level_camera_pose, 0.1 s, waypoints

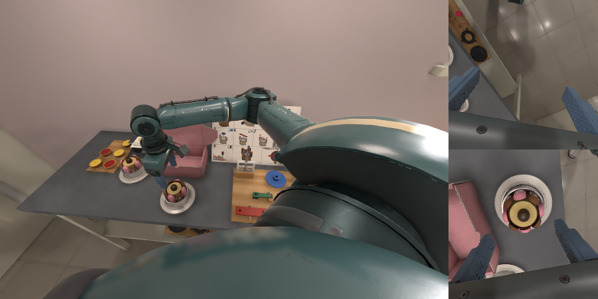R -186 409 299, 0 100 0, -8 0 -100, 80. L -353 194 -43, 0 100 1, -73 0 -69, 110. Base. Head -43 45. Camera 580, 0 70 71, 100 0 0
R454602325500600500492500400080 L412549239500600501427500431110 B500500500 E500500

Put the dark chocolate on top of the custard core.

done
